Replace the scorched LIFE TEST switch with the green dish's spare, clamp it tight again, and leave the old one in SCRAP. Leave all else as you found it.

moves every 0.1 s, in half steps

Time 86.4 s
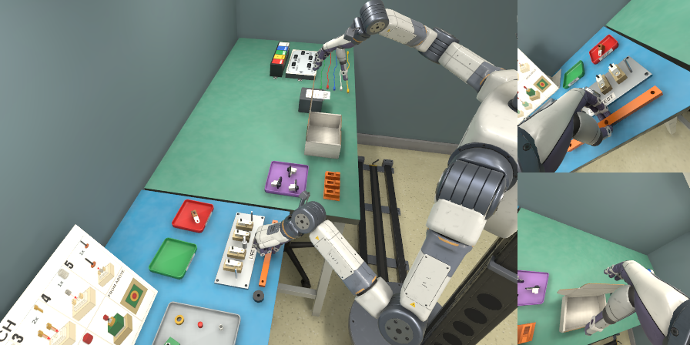C542 R559626521500600500424500565096t515488623i521606624m504606625r487607622l472604602e649609535 L507715402500600500598500482013t515468624i524440625m507440625r490460562l479461555e584692339

L500476500
L500484500t501483495r500499497l500499498
hold
hold
Lr499499498l500499498
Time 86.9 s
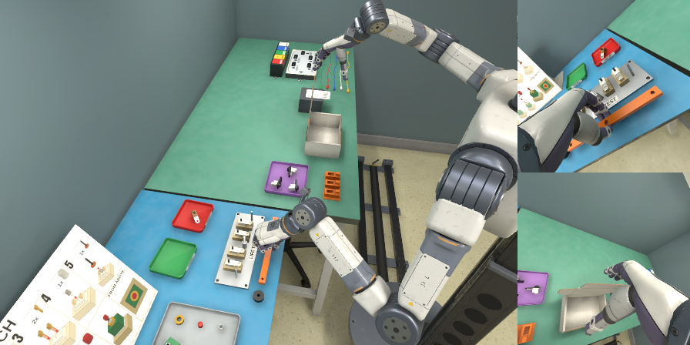C542 R559626521500600500424500565096t515488623i521606624m504606625r487607622l472604602e649609535 L507711402500600500598500482013t515468624i523440625m507440625r490459558l479459552e583692339

hold
L500498500
L500494500i499509497r500498499
L500476500
L496458501
L480444503
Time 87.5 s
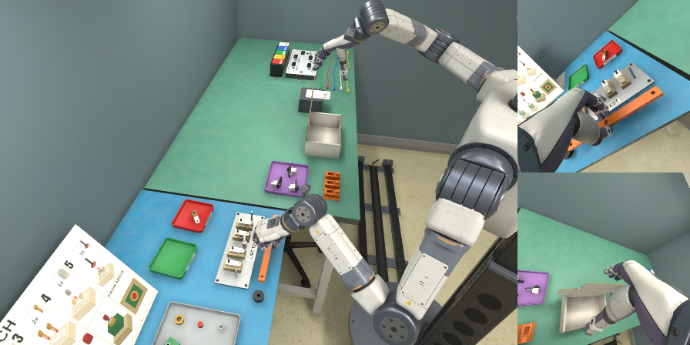C542 R559626521500600500424500565096t515488623i521606624m504606625r487607622l472604602e649609535 L507707402500600500598500482013t515468624i524440625m507440625r490457556l478459551e580692340

L458444508
L437464513
L425488515
L432502512
L448504509
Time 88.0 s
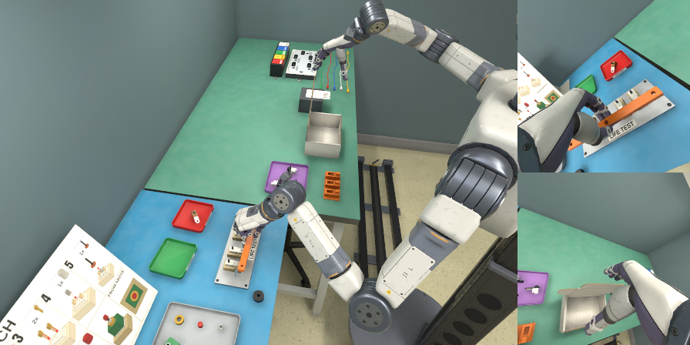C542 R559626521500600500424500565096t515488623i521606624m504606625r487607622l472604602e649609535 L493699405501600500598499482013t515468624i524440625m507440625r490457556l478459551e566688347

L474502505501498502500
L492500501
hold
hold
hold
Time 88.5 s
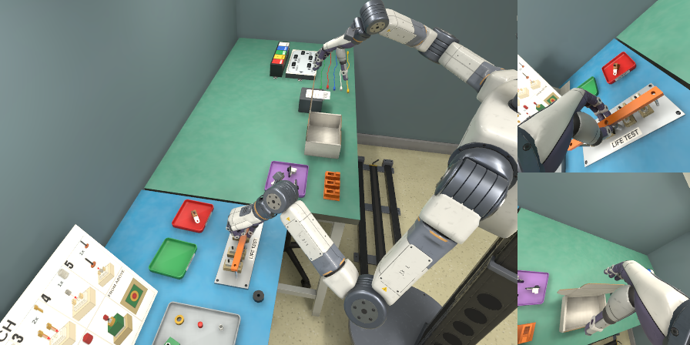C542 R559626521500600500424500565096t515488623i521606624m504606625r487607622l472604602e649609535 L488700405500600500598500483013t515468624i524440625m507440625r490457556l478459551e565688348

L500506500499500498500
L500514500499498498500
L500516500499498498500
L502514499
L502508499
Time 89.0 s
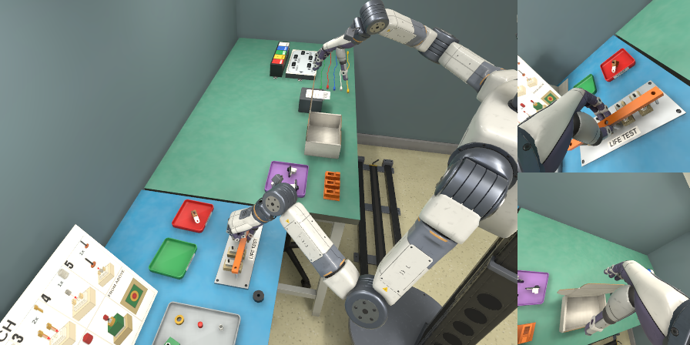C542 R559626521500600500424500565096t515488623i521606624m504606625r487607622l472604602e649609535 L488703405501600500599499484013t515468624i524440625m507440625r490457556l478459551e565688348

hold
L500500500
hold
hold
L500512500
L500522500t502487496i499507498m499507497
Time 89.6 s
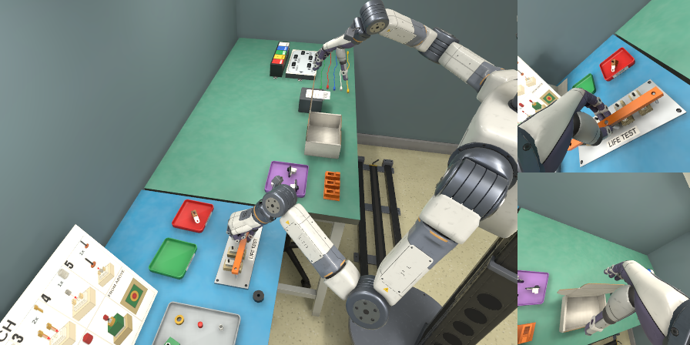C542 R559626521500600500424500565096t515488623i521606624m504606625r487607622l472604602e649609535 L488705405501600500599499484013t515468624i524440625m506440625r490457556l478459551e566689348

L502518499t500496499i500502499m500502499
Lt500501500i500499500m500499500
Lt500503500i500497500m500497500
Lt500505500i500495500m500495500
Lt500507500i500492500m500492500r500502504l500500503
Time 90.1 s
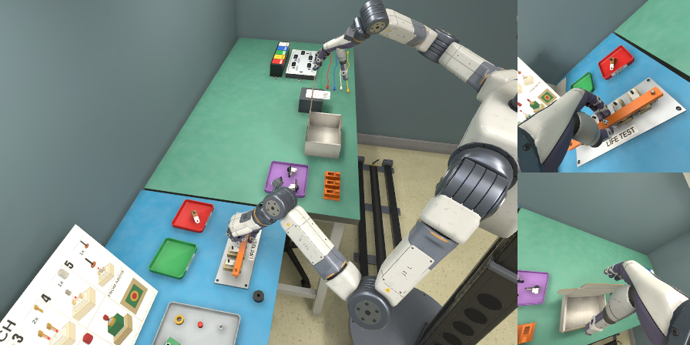C542 R559626521500600500424500565096t515488623i521606624m504606625r487607622l472604602e649609535 L488706405501600500599499483023t515473625i524436625m506435625r490457556l478459551e567689348

Lt500504500i500494500m500494500l500501503
Lt500501500m500497500r500502507l501502506
Lr500500504l500501503
Lr500500504l500500503
Ll500500502
Lr500500502
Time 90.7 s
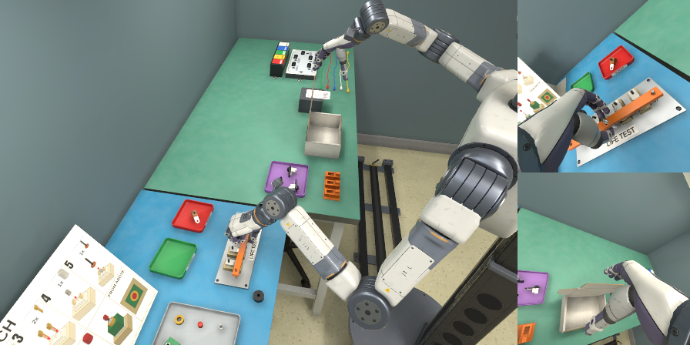C542 R559626521500600500424500565096t515488623i521606624m504606625r487607622l472604602e649609535 L488706405501600500599499483030t515475625i524431626m506431626r490459564l478460558e567689348

Lr500500502
L500498500l501500501
L500484500r500501501
L501468497t500505500i500495500m500495500
L508460480500494500500t500506500i500494500m500494500e491492486
L519464458500488500500
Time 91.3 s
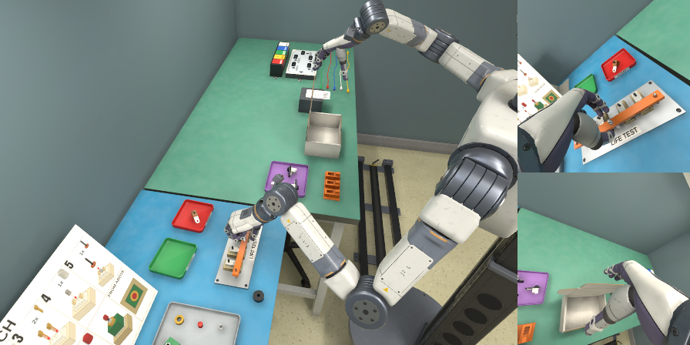C542 R559626521500600500424500565096t515488623i521606624m504606625r487607622l472604602e649609535 L489701404501600500599499485037t515479625i524427626m506427626r490460566l479460559e565688347

L531482428501482502500
L537500405501480502500
L534516394500484500500
L529526391500490500500
L521528400
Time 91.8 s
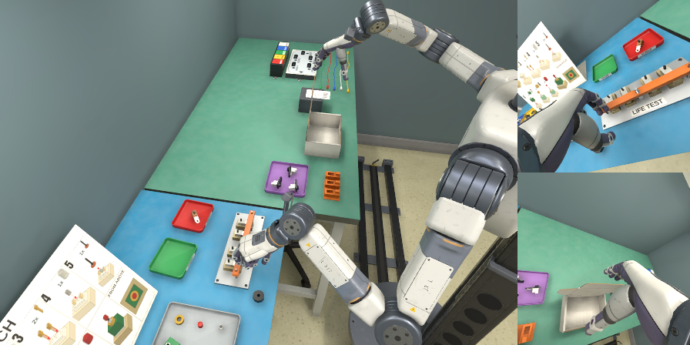C542 R559626521500600500424500565096t515488623i521606624m504606625r487607622l472604602e649609535 L497701380500600500600500499041t515481625i524425626m506425626r490460566l479460559e580688332

L517528412
L511520433
L508514455
L503508478
hold
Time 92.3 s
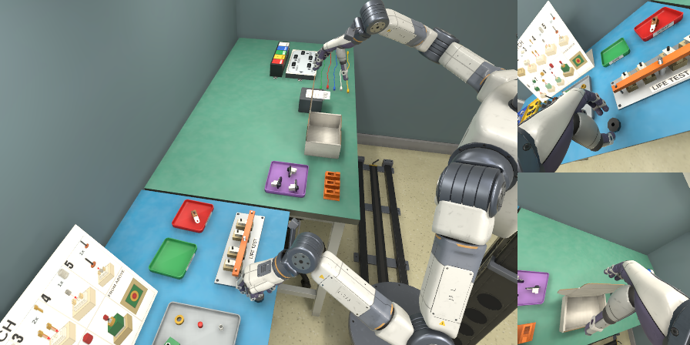C542 R559626521500600500424500565096t515488623i521606624m504606625r487607622l472604602e649609535 L500706364500600500600500499041t515481625i524425626m506425626r490460566l479460559e591686323

hold
hold
hold
L500520500t500499500i500501500m500501500
L500540500
L500546500
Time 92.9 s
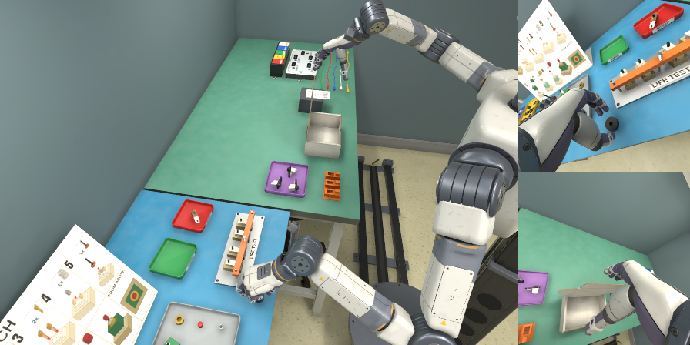C542 R559626521500600500424500565096t515488623i521606624m504606625r487607622l472604602e649609535 L500710364500600500600500499040t515481625i524426626m506426626r490460566l479460559e593687324

L500538500
L500522500
hold
hold
Lt500495500i500506500m500505500
hold
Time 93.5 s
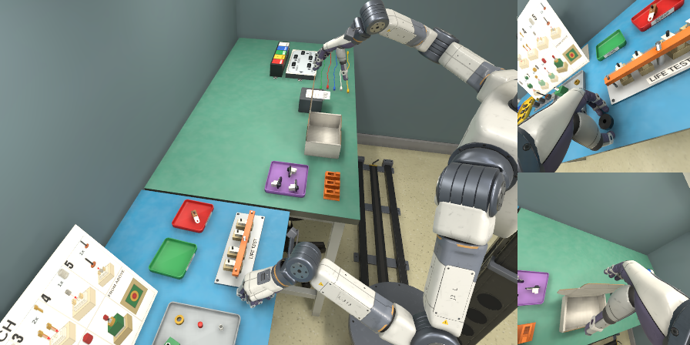C542 R559626521500600500424500565096t515488623i521606624m504606625r487607622l472604602e649609535 L500715364500600500600500499039t515480625i524426626m506426626r490460566l479460559e595687325

Lt500495500i500506500m500506500
Lt500495500i500506500m500506500
Lt500495500i500506500m500506500
Lt500499500i499502500m500501500
Lt501492498i499503499m500503498r500500499
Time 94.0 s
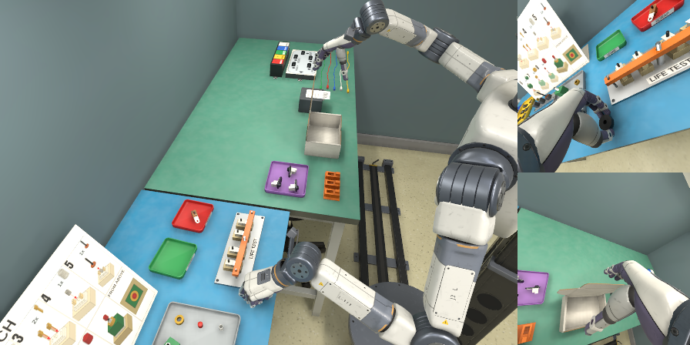C542 R559626521500600500424500565096t515488623i521606624m504606625r487607622l472604602e649609535 L500715364500600500600500499026t515475625i524435626m506434626r490460566l479460559e595687325

Lt501485496i499506498m500506497r500500497l500500498
L500500500t502481494i499508497m499508496
L500490500r500500497l501500497
L500480500t501482495i498510497m500509497r500500497
L500476500r500500497l501500498
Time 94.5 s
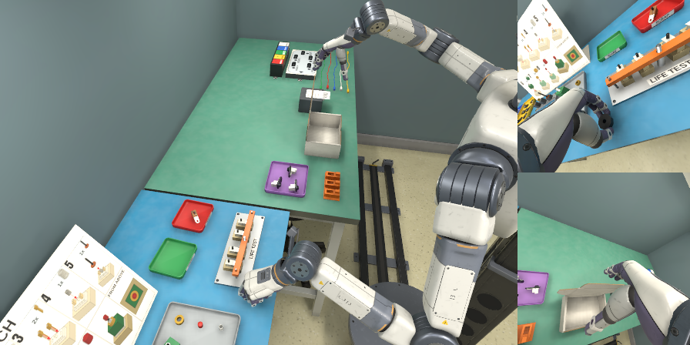C542 R559626521500600500424500565096t515488623i521606624m504606625r487607622l472604602e649609535 L500713364500600500600500499023t515473624i524435625m506434625r490460562l479460556e594687325

L500478500m500510497r500500497l500500498
L500486500
Lt500488497i499506499m500507498r500499497l500500498
Ll500499498
Lt500487497
